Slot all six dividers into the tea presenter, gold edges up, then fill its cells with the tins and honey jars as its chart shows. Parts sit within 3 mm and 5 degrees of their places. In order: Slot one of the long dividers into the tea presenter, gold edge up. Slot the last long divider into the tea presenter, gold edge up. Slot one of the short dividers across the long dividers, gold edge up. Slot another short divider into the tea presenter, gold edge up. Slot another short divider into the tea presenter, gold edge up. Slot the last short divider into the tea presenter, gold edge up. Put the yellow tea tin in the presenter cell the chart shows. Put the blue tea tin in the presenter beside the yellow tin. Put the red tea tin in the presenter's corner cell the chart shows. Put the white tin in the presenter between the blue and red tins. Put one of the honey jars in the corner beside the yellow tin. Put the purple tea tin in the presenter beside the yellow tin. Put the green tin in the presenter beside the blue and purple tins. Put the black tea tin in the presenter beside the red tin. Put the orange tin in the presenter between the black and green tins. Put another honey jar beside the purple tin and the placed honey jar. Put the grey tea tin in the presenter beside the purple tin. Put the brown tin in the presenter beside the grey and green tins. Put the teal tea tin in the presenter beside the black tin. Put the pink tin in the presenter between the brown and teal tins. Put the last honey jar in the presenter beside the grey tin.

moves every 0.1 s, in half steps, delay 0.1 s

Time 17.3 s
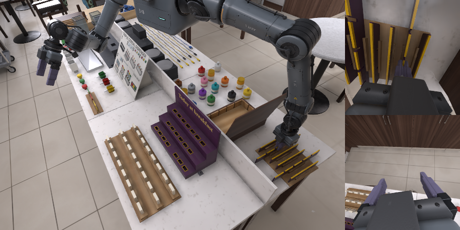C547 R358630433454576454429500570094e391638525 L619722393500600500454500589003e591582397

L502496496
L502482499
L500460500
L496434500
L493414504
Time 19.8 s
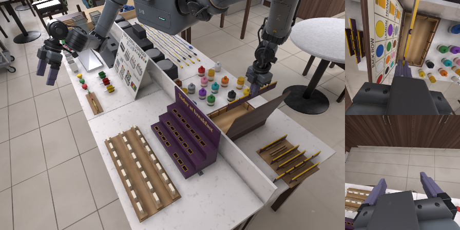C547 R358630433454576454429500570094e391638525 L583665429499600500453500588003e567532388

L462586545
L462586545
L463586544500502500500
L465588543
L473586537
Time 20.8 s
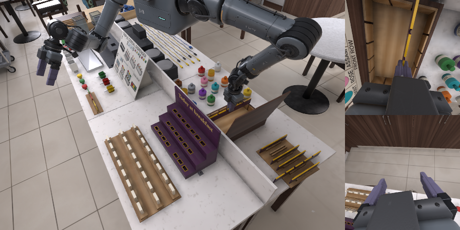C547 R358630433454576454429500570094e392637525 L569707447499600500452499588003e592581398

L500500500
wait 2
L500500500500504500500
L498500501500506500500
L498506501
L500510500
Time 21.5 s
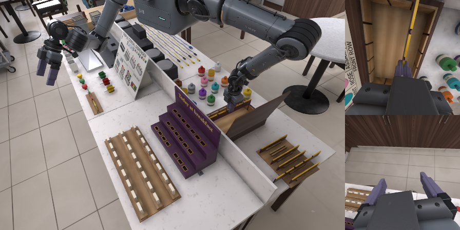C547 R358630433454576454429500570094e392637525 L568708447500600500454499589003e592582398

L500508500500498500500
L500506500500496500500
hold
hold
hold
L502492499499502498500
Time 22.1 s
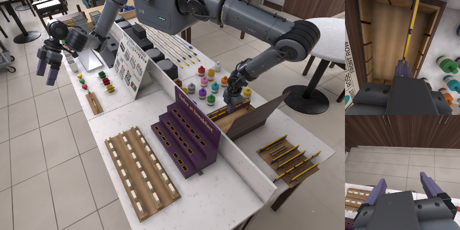C547 R358630433454576454429500570094e392637525 L568710447499600500453499588003e592584399

L502486499499504498500
L502496499
L500506500
L498508501501498502500
L500506500500496500500
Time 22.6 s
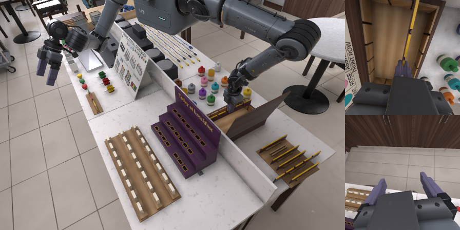C547 R358630433454576454429500570094e392637525 L569709447500600500454500589003e592583398

L500504500500496500500
hold
hold
L500502500
L500504500
L500506500
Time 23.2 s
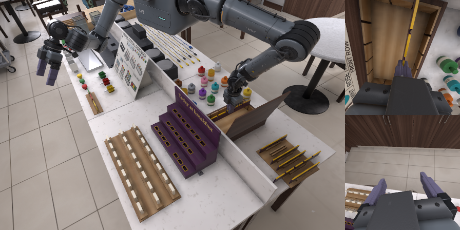C547 R358630433454576454429500570094e392637525 L568710447500600500452500588003e592584399

L500508500
L500508500
L500506500
L500504500
hold
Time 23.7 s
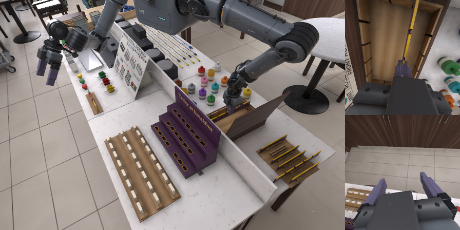C547 R358630433454576454429500570094e392637525 L569712447500600500452500588003e592585399

hold
hold
L500514500
L500528500
L498534501
L500532500
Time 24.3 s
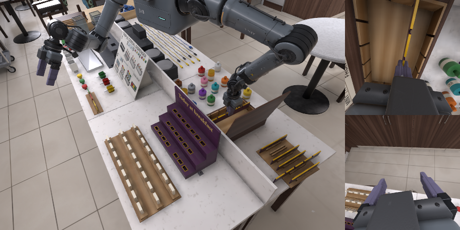C547 R358630433454576454429500570094e392637525 L569716447500600500452500588003e592589401

L500526500
L500516500
L500508500
hold
hold
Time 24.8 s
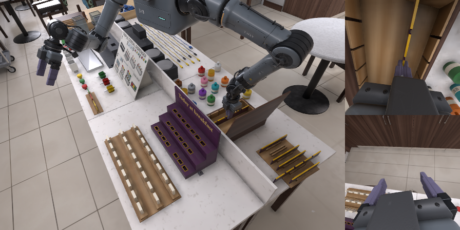C547 R358630433454576454429500570094e392637525 L568721447500600500452500588003e592592402

L500502500500500500521
hold
hold
hold
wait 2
L502488499
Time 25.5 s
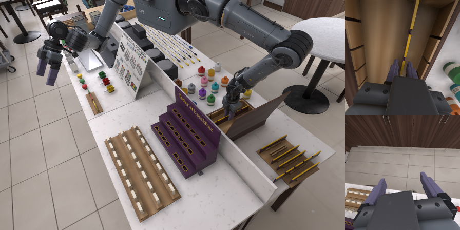C547 R358630433454576454429500570094e392637525 L568721447500600500452500588024e592593402

L503470501
L513454502
L529444502
L550446503
L577454506
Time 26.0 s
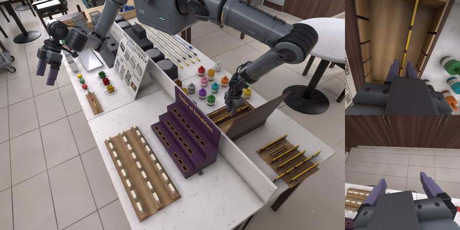C547 R358630433454576454429500570094e392637525 L573710447500600500452500588024e592582399

L593462508
L599468507
L601474506
L604474507
L604474504
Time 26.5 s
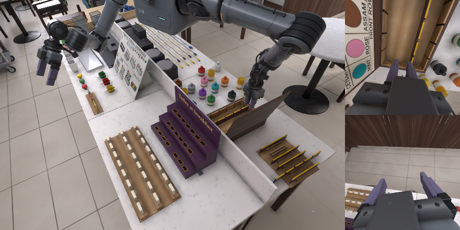C547 R358630433454576454429500570094e392637525 L596702449500600500452499588024e592577398

L605476501
L602478492
L599480479
L592486460499502498500
L582490443
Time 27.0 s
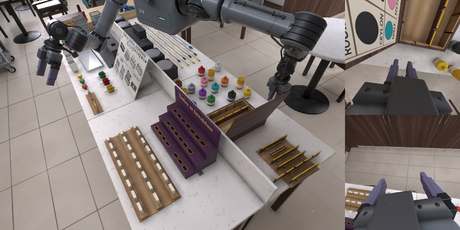C547 R358630433455576454429500570094e392637525 L627695447499600500453499588024e594577400

L568498426
L551510412500500500500
L527520403
L503524399
L491524397
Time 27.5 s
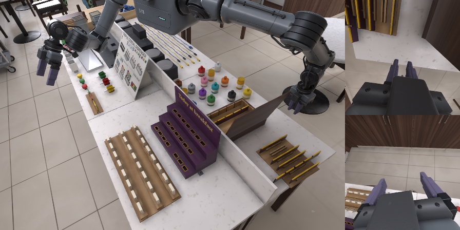C547 R358630433454576454429500570094e392637525 L641696427499600500453499588024e594576399

L486524397
L487526399
L489526398
L487526399500502500500
L488528400
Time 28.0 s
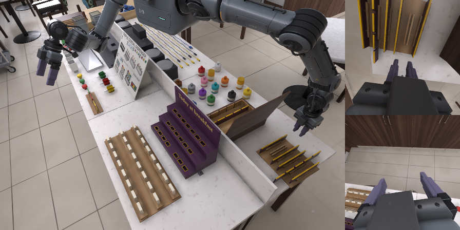C547 R358630433454576454429500571094e391637525 L638704396499600500453500588024e591575396

L490530404
L492532410
L492532426
L492528451
L497520474
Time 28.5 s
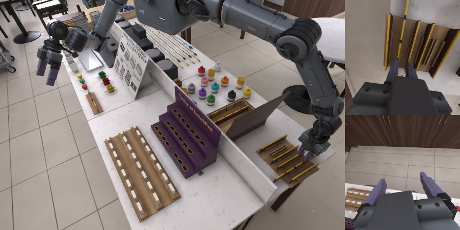C547 R358630433454576454429500571094e391637525 L635712374499600500454499589024e591582397

hold
hold
hold
L500500500
L503500501
L513502506
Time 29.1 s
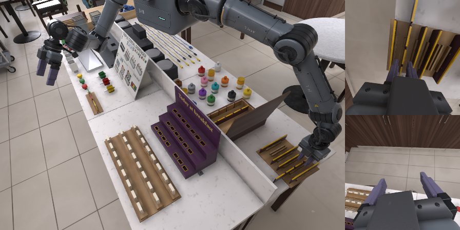C547 R358630433454576454429500570094e392637525 L635714370499600500454500589024e591586398

L524502514
L533504520
L536504523
L529506518500502500500
L517510509
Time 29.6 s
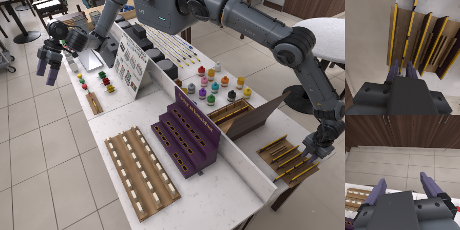C547 R358630433454576454429500570094e392637525 L642715374499600500454499589024e593590401

L505520501
L501528502
L498530501
L500526500
L502516499
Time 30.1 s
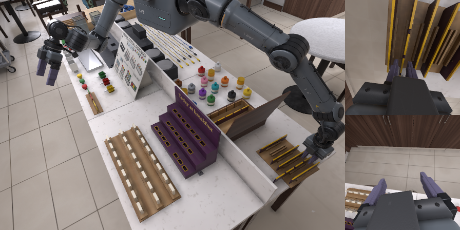C547 R358630433454576454429500570094e392637525 L644721375499600500455499589024e593600407

hold
hold
hold
L498500501500500500476
hold
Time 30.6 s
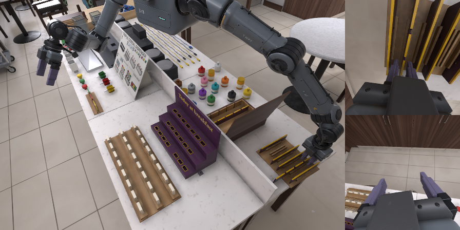C547 R358630433454576454429500570094e392637525 L644723375499600500455500589024e593601407

hold
hold
hold
hold
L500490500
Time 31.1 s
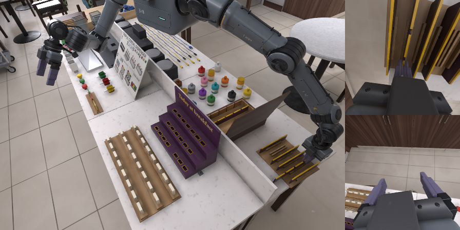C547 R358630433454576454429500570094e392637525 L644723375499600500455500589003e593601407

L500470500
L496444505500500500500
L485422514
L472410523
L460408535
